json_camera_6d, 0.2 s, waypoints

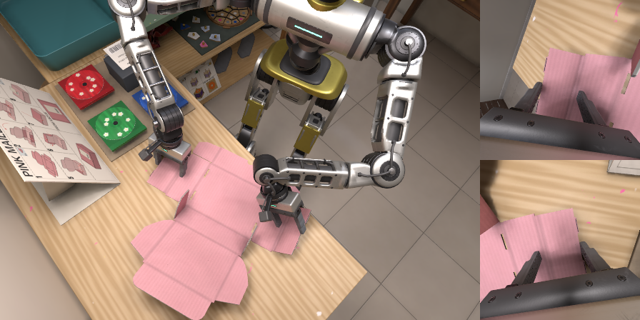R -211 20 979, -15 60 79, -89 -43 16, 75. L 139 182 902, 37 76 54, -75 -10 65, 68. Base. Camera 920, 7 -43 -90
{"right": {"position": [-0.211, 0.020, 0.979], "rotation": [-0.436, 0.674, -0.597, -0.887, -0.435, 0.157], "gripper": 0.075}, "left": {"position": [0.139, 0.182, 0.902], "rotation": [-0.547, 0.643, -0.537, -0.753, -0.096, 0.651], "gripper": 0.068}, "base": [0.000, 0.000, 0.000]}

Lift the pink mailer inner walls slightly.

{"right": {"position": [-0.205, 0.024, 0.981], "rotation": [-0.417, 0.688, -0.594, -0.876, -0.478, 0.062], "gripper": 0.072}, "left": {"position": [0.131, 0.181, 0.911], "rotation": [-0.559, 0.642, -0.525, -0.713, -0.049, 0.700], "gripper": 0.065}, "base": [0.000, 0.000, -0.001]}
